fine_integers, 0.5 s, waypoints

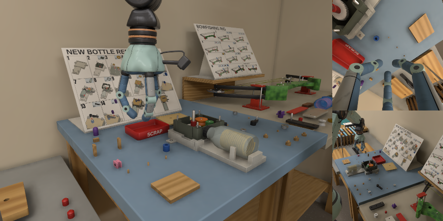R 382 374 112, 1 4 -100, -32 95 3, 25, tips 0 -21 147, 18 10 147, -17 10 147. Base. Camera -22 610 243, 77 -58 -26, -60 -80 -1
38192,37409,11229,-5105,30783,555,2537,0,-2137,14659,1767,1023,14652,-1745,1031,14654,0,0,0

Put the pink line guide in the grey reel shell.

37907,42010,10729,-17695,25758,83,2647,0,-2174,14594,1809,1082,14707,-1835,1082,14702,0,68,0
